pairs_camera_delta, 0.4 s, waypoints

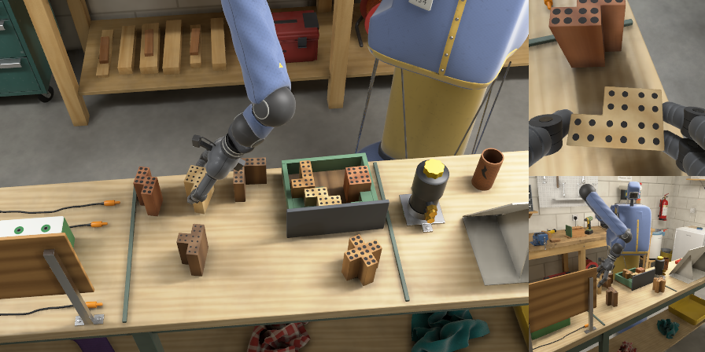R -160 14 1502, -48 44 76, 26 -76 60, 79, tips 0 -52 177, 15 50 178, -15 50 178. Base. Camera 1258, -3 -62 -78

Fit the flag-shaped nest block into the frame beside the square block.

position x=-1 y=-7 z=-9 rotation rx=+0.2 ry=-0.4 rz=+0.3 grip=-17 thumb thumb_x=+0 thumb_y=+25 thumb_z=-4 index index_x=+0 index_y=-20 index_z=-3 middle middle_x=+0 middle_y=-20 middle_z=-3 | base forward=+0 left=+0 turn_left=+0.0
